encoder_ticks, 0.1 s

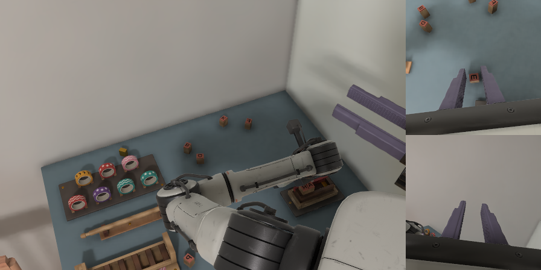R joints 26 -10 -42 134 -143 60 -17, 321 191 458, 25 96 14, 93 -28 23, 32. L joints 32 41 -51 109 15 -106 101, 475 340 29, 32 50 -81, 85 -53 0, 32. Torso joints 393. Camera -224 171 938, 61 31 -73, 42 -91 -4
2344,1930,1574,3567,415,2729,1849,32,2415,2515,1466,3285,2216,845,3202,32,393

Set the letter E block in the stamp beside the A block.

2344,1930,1574,3567,415,2729,1849,33,2416,2515,1467,3286,2217,843,3201,8,393
